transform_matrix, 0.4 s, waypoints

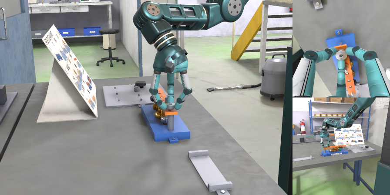R 545 99 100, 1 0 -100, 51 -86 1, 25, tips 0 -21 152, 18 10 153, -18 11 152. Camera 1050 1047 429, -40 -87 -28, -91 42 -2
matrix: 0.859 0.513 0.006 0.545 0.513 -0.859 -0.003 0.099 0.003 0.005 -1.000 0.100; gripper: 0.025; thumb: 0.000 -0.021 0.152; index: 0.018 0.010 0.153; middle: -0.018 0.011 0.152

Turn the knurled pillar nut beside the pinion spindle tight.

matrix: 0.998 -0.061 0.009 0.545 -0.061 -0.998 -0.005 0.099 0.009 0.004 -1.000 0.100; gripper: 0.007; thumb: 0.000 -0.009 0.147; index: 0.003 0.002 0.144; middle: -0.003 0.002 0.144
